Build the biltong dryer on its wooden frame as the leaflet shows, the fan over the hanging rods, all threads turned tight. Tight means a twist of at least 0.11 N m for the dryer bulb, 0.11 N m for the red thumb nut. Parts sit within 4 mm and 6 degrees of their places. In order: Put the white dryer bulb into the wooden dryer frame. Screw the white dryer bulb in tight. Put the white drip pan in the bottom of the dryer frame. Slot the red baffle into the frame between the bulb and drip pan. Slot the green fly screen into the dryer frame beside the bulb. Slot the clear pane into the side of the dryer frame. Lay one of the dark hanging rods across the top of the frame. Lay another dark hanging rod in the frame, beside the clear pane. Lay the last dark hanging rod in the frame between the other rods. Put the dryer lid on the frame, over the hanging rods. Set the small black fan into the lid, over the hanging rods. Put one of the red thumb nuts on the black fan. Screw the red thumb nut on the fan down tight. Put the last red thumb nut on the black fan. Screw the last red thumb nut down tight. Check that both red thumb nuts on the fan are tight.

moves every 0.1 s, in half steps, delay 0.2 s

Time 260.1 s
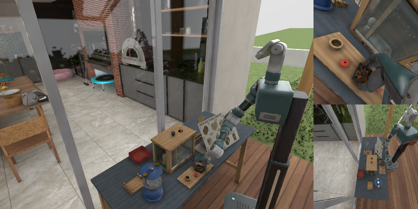C525 R568757500501600501418500557054t515508624i524578625m506578625r490540559l479540554e636684550

R501442497
R499424498
R499408498r500501499l500501499e481482525
R500396500e477478525
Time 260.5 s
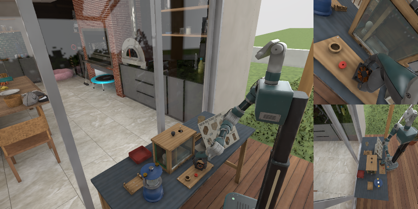C525 R568744500501600501418500557054t515508624i524578625m506578625r490541557l479540552e635683554

R502388499e475476522
R500384500r500502499l500501499e474476515
R496384504e471472513
R487388513500502500500e466468513
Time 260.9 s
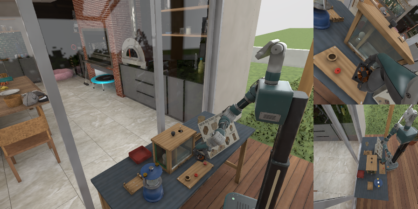C525 R568722501501600501418500557054t515508624i524578625m506578625r490543556l478542551e631679558

R473396527500504500500e466464517
R463404541500504500500e466462522
R450418557500506500500e472460528
R442432567500506500500e475460531
